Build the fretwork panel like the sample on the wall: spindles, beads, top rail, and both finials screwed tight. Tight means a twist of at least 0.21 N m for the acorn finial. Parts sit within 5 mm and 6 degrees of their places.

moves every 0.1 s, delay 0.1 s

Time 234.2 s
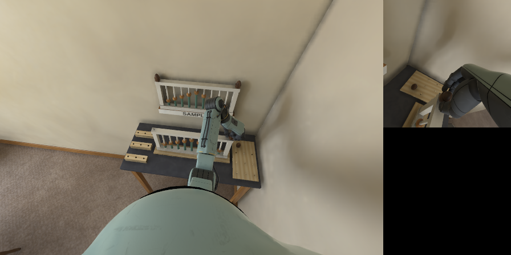C554 R561692371500600500597500476027t519532649i531578650m508578650r486552567e513655292 E491553

R500500499500471500500t500499500i500502500m500502500
R500500498500464500500t500497500i500504500m500504500
R500500499500461500500t500497499
R500500499500461500500m500502500r500499501
R500501500500462500500t500500499r500498506
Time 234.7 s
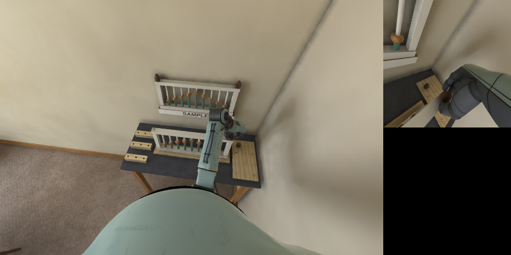C554 R561691371500600500593500536034t519529649i531582650m508582650r486552567e513663279 E491553

R500501500500463500500t500501500r500499507
R500500500501464500500r500500508
R500500500501465501500r500499506
R500500500500465501500r500498505
R500501500500465501500
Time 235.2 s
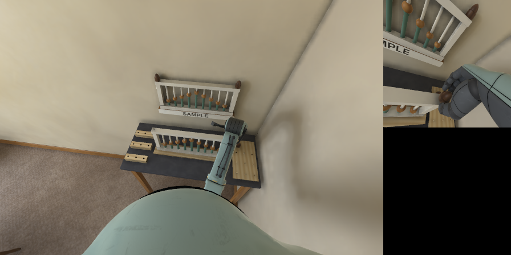C554 R561691371500600500549500587033t519530648i531582650m508582650r486549577e517666270 E491553

R500501500500465501500
R500500500500464500500
R500500500500463500500
R500500500500462501500
R500500500500461501500
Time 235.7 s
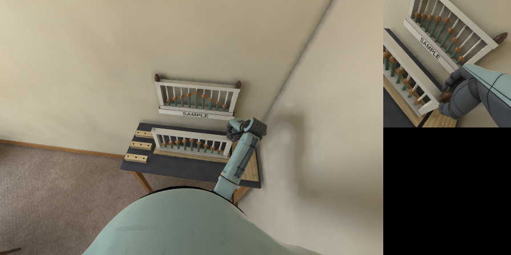C554 R561692371501600500482500598033t520530648i531582650m508582650r486548579e525663273 E491553

R500500500500460501500
R500500500499459501500
R500499500499458501500
R499499500499459501500
R499499500499465501500
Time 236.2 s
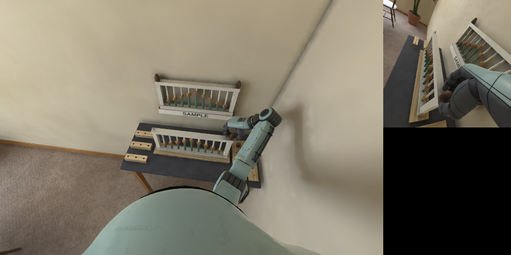C554 R561692370501600500418500557033t520530648i531582650m508582650r486548579e538652287 E491553

R499499500500474500500
R500499500500487500500
hold
hold
hold
